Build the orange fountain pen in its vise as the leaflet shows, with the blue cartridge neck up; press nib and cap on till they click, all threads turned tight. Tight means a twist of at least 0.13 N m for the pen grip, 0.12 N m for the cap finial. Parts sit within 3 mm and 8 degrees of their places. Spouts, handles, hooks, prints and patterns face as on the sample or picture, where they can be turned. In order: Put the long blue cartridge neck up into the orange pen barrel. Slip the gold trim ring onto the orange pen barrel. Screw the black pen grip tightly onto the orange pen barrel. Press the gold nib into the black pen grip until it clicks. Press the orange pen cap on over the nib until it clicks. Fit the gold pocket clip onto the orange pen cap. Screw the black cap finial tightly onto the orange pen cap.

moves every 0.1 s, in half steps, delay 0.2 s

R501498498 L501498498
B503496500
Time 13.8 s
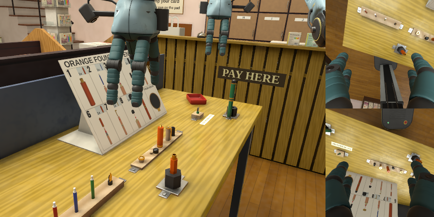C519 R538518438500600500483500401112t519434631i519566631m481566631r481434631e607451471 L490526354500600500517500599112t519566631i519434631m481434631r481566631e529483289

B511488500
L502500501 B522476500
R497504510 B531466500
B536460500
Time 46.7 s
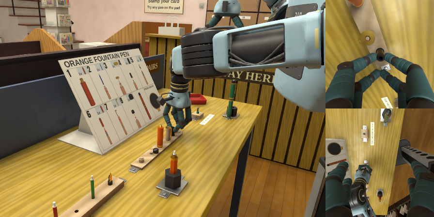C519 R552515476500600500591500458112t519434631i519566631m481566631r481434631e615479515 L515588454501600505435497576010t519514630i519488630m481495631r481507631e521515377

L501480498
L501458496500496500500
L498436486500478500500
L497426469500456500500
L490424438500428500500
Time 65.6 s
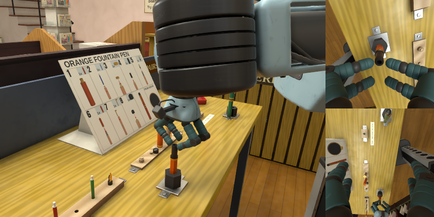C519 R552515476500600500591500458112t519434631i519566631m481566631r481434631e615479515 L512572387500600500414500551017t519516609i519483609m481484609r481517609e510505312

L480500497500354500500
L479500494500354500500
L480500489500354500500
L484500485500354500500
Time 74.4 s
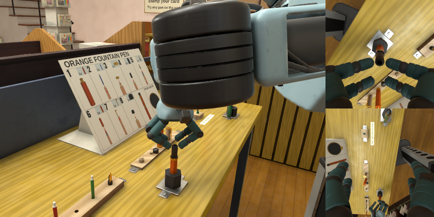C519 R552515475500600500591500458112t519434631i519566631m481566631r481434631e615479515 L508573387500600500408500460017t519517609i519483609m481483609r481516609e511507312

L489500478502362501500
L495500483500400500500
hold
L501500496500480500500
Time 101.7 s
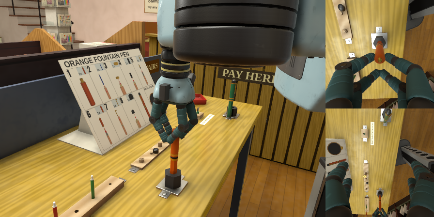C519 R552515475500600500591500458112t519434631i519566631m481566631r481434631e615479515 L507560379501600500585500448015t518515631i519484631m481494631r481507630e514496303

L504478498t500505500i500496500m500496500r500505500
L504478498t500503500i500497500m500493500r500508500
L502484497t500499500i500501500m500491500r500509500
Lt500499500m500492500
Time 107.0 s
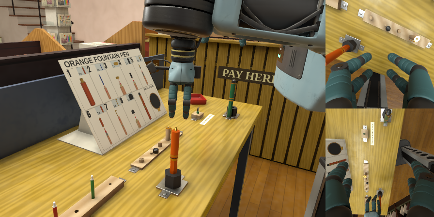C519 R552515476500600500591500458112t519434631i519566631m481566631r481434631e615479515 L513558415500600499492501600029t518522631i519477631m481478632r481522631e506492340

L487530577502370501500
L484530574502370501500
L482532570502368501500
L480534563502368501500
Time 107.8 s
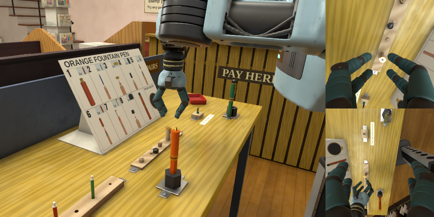C519 R552515476500600500591500458112t519434631i519566631m481566631r481434631e615479515 L508569440501600499400501500029t518522631i519477631m481478632r481522631e512499365

L482554526500374503500
L487556513502404501500
L492554504502438501500
L497536498502470501500
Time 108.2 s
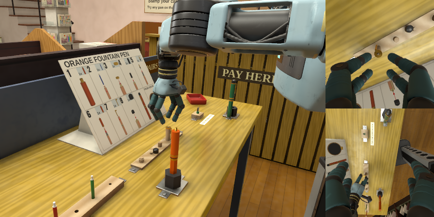C519 R552515476500600500591500458112t519434631i519566631m481566631r481434631e615479515 L504578445500600499424500435029t518522631i519477631m481478632r481522631e516504372

hold
hold
hold
hold
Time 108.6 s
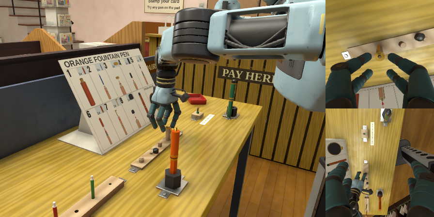C519 R552515476500600500591500458112t519434631i519566631m481566631r481434631e615479515 L504583445500600500433500426029t518522631i519477631m481478632r481522631e516507373

Lt500495500i500505500m500506500r500494500
hold
Lt500495500i500505500m500506500
Lt500495500i500505500m500506500r500494500
Lt500495500i500505500m500506500r500494500
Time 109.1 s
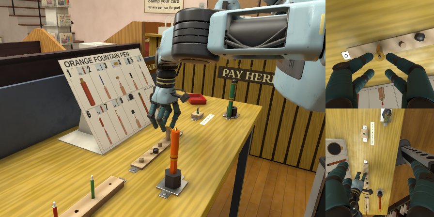C519 R552515476500600500591500458112t519434631i519566631m481566631r481434631e615479515 L504583445500600500433500426020t518518631i519482631m481483632r481517631e516507373

Lt500495500i500505500m500506500r500494500
Lt501500500i500501500m500506500r500494500
Lt500501500m500506500r500494500
L501500498i500500499m500506499r500494499
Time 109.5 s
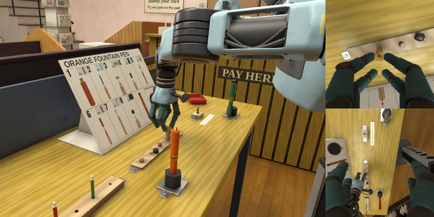C519 R552515476500600500591500458112t519434631i519566631m481566631r481434631e615479515 L504583445500600500433500426015t518515632i519483632m481489632r481511631e516507373

Lt500497499i500504499m500503499r500498499
Lt500493498i500509497m500506497r500495497
Lt500492497i500511496m500507496r500493496
Li500510497
Lt500494498
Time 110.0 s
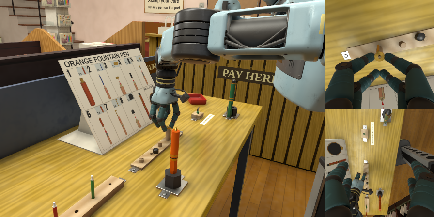C519 R552515476500600500591500458112t519434631i519566631m481566631r481434631e615479515 L504583445500600500433500426014t518514631i519484631m481494631r481507631e517507373

L502488497
L502468497
L502444491
L504424483
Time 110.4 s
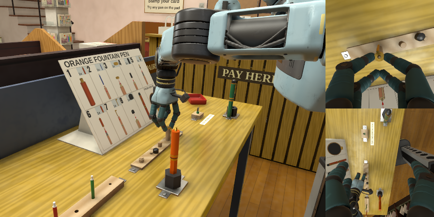C519 R552515476500600500591500458112t519434631i519566631m481566631r481434631e615479515 L504582445500600500433500426013t518514631i519484632m481494630r481506630e516506372

L505416458
L509416425
L510422395500498500500
L513430375
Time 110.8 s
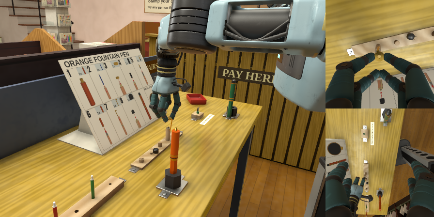C519 R552515476500600500591500458112t519434631i519566631m481566631r481434631e615479515 L504570442500600500433500426013t518514631i519484632m481494630r481506630e512498365

L513440365
L514448360
L516456359
L515462356
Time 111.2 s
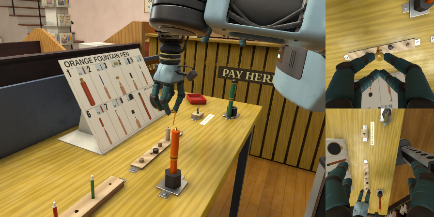C519 R552515475500600500591500458112t519434631i519566631m481566631r481434631e615479515 L505559422499600501433500426013t518514631i519484632m481494630r481506630e507490343

L514468358497498498500
L514478360
L514492380
L511508409
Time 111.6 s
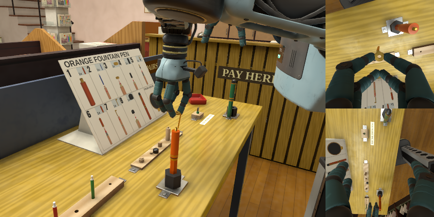C519 R552515476500600500591500458112t519434631i519566631m481566631r481434631e615479515 L507553399499600501434500425013t518514631i519484632m481494630r481506630e509486320

L508516442
hold
hold
hold
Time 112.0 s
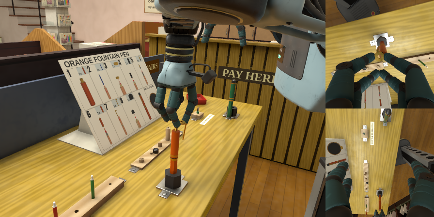C519 R552515475500600500591500458112t519434631i519566631m481566631r481434631e615479515 L509554385500600500434500425013t518514631i519484632m481494630r481506630e512487309

hold
hold
hold
L498500499500500497500
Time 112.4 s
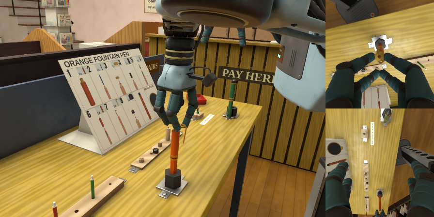C519 R552515475500600500591500458112t519434631i519566631m481566631r481434631e615479515 L509554385500600500434500425013t518514631i519484632m481494630r481506630e512487309

L494502501498500496500
L492502504498500493500
L492502504496500492500
L492502504496498492500
L490502502495498493500
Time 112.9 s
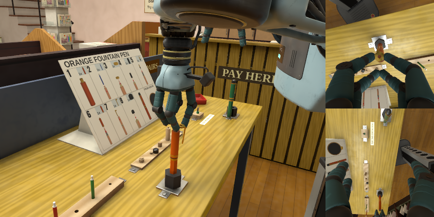C519 R552515475500600500591500458112t519434631i519566631m481566631r481434631e615479515 L508554385502600499434500425013t518514631i519484632m481494630r481506630e512488310

L490502502495500493500
L492504504495500493500
L496504502
L498506499500500497500
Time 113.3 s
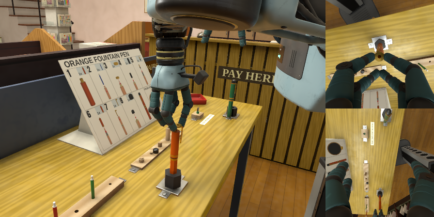C519 R552515475500600500591500458112t519434631i519566631m481566631r481434631e615479515 L506555386507600496434501425013t518514631i519484632m481494630r481506630e510488313

L501506498
L501508498
L501510498
L501510498
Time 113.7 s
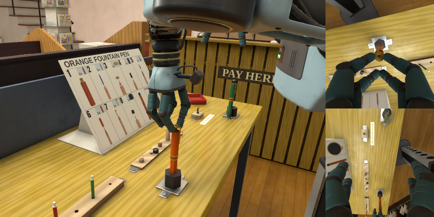C519 R552515476500600500591500458112t519434631i519566631m481566631r481434631e615479515 L505556386509599495434502424013t518514631i519484632m481494630r481506630e510489314

L501510498i499510496
L501508498
L502506497
hold
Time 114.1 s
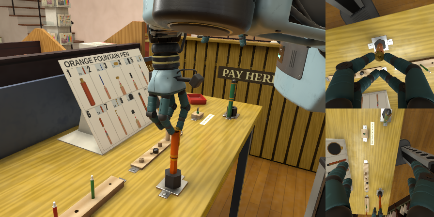C519 R552515476500600500591500458112t519434631i519566631m481566631r481434631e615479515 L505558386509599495434502424013t518514631i519484632m481494630r481506630e510490314

hold
L501498498
hold
hold
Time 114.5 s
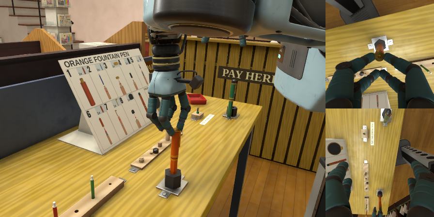C519 R552515476500600500591500458112t519434631i519566631m481566631r481434631e615479515 L506558386509599495435502424013t518514631i519485631m481494630r481506630e510490314

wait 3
Lt500497499i499506499m500503499r500497499
Lt500499500i500501500m500501500r500499500
L500496497t500502500i500498500m500498500r500502500
L501492498t500504500i500496500m500496500r500504500
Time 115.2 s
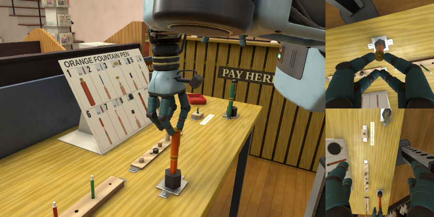C519 R552515475500600500591500458112t519434631i519566631m481566631r481434631e615479515 L506558386509599495434502424014t518514631i519484632m481494631r481507630e510490314

L501480498500504500500t500509500i500492499m500487500r500513500
L502470504500512500500i500492499m500487500
L500474523502532501500t500504500i500497500r500511501
L498488547503556502500i500501500m500494500
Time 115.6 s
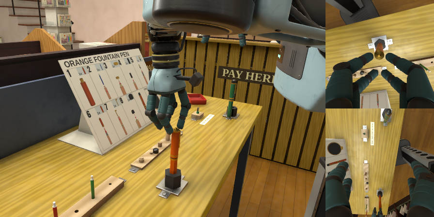C519 R552515475500600500591500458112t519434631i519566631m481566631r481434631e615479515 L505555386509599495433502426028t518522631i519478631m481484631r481516631e510489314

L495510570503586502500t500499500i500502500
L494530587505608504500
L495546593505620504500r500501500
L497556590507626503500
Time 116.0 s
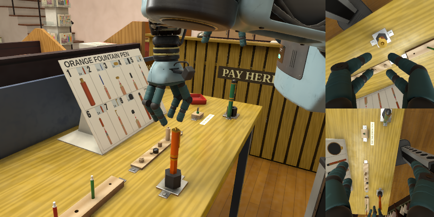C519 R552515475500600500591500458112t519434631i519566631m481566631r481434631e615479515 L504555394506600493412502452028t518522631i519478631m481479631r481521631e508489320

L498562583507628503500
L500566574509628502500
L499572568509628502500
L498576560508628499500
